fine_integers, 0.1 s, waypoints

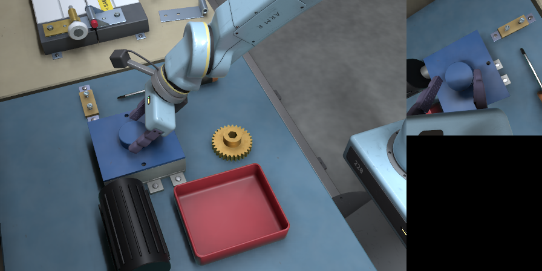R 622 -186 79, 63 -17 -76, -26 -96 0, 63. Camera 695 354 698, -22 -58 -78, -94 35 0
62225,-18628,7895,28404,-3825,10461,6308

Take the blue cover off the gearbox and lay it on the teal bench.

62750,-18636,6813,28297,-3729,10533,6308
